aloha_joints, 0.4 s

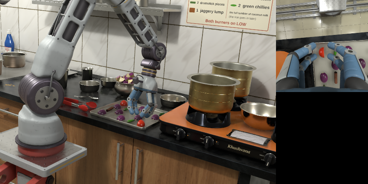R joints 26 19 120 -8 56 -107, 644 -194 63, -28 1 -96, 7 100 0, 30, tips 18 -23 147, 18 23 147, -18 23 147, -18 -23 147. Torso joints 336. Camera -476 -845 509, 83 49 -27, 53 -85 6
[0.449, 0.339, 2.091, -0.133, 0.984, -1.864, 0.24, 0.018, -0.023, 0.147, 0.018, 0.023, 0.147, -0.018, 0.023, 0.147, -0.018, -0.023, 0.147, 0.336]

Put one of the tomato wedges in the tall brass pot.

[0.455, 0.395, 2.105, -0.137, 0.915, -1.846, 0.24, 0.018, -0.023, 0.147, 0.018, 0.023, 0.147, -0.018, 0.023, 0.147, -0.018, -0.023, 0.147, 0.336]
